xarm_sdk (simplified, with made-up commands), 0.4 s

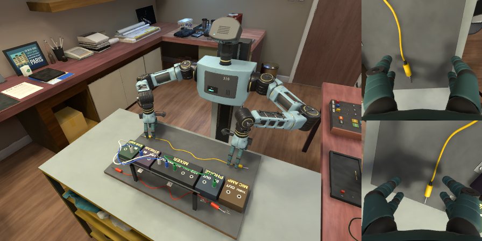R 471 -259 54, -1 0 -100, 89 46 -1, 79, tips 19 -47 130, 19 48 131, -19 47 131, -19 -48 131. L 437 217 54, 0 0 -100, -100 6 0, 112, tips 19 65 131, 19 -66 131, -19 -66 131, -19 66 131. Base. Camera 1132 319 777, -68 -40 -61, -48 88 -4
right.set_servo_cartesian([471.3, -259.4, 54.5, -179.7, -0.1, 117.4])
right.set_gripper_position(601)
right.move_thumb(18.5, -47.4, 130.5)
right.move_index(18.6, 47.7, 130.9)
right.move_middle(-18.6, 47.4, 130.9)
right.move_ring(-18.6, -47.7, 130.8)
left.set_servo_cartesian([437.1, 216.8, 54.1, 179.8, 0.0, -93.7])
left.set_gripper_position(850)
left.move_thumb(18.6, 65.3, 130.9)
left.move_index(18.6, -65.8, 131.2)
left.move_middle(-18.6, -66.1, 130.8)
left.move_ring(-18.6, 65.6, 131.0)
base.move(0.0, 0.0, 0.0)

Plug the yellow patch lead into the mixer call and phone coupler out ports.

right.set_servo_cartesian([485.7, -252.5, 38.0, -180.0, -0.1, 109.7])
right.set_gripper_position(275)
right.move_thumb(18.5, -25.2, 109.8)
right.move_index(18.6, 26.2, 110.3)
right.move_middle(-18.6, 25.8, 110.3)
right.move_ring(-18.6, -26.0, 110.2)
left.set_servo_cartesian([453.4, 216.7, 47.2, 179.7, 0.0, -90.4])
left.set_gripper_position(579)
left.move_thumb(18.6, 43.6, 129.2)
left.move_index(18.6, -46.0, 131.6)
left.move_middle(-18.6, -44.5, 130.3)
left.move_ring(-18.6, 45.3, 130.9)
base.move(0.0, 0.1, 0.0)
